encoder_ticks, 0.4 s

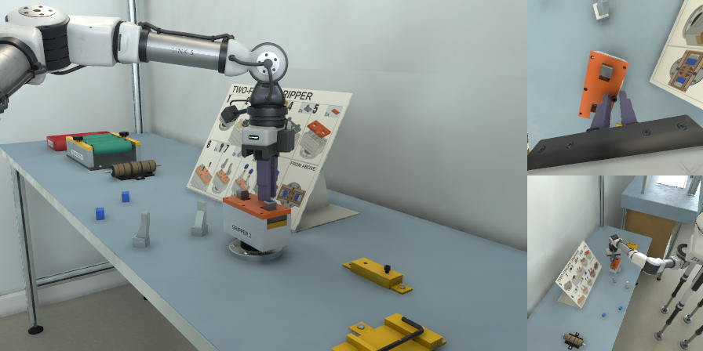R joints -60 112 96 97 -111 -82 -156, 752 98 904, 0 0 -100, 85 52 0, 16. Torso joints 554. Base. Camera 263 -594 1141, 55 80 -24, 82 -57 0
1364,3318,3136,3154,786,1114,272,16,554,0,0,2048

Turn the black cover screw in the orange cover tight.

1363,3320,3136,3156,785,1115,269,0,554,0,0,2048
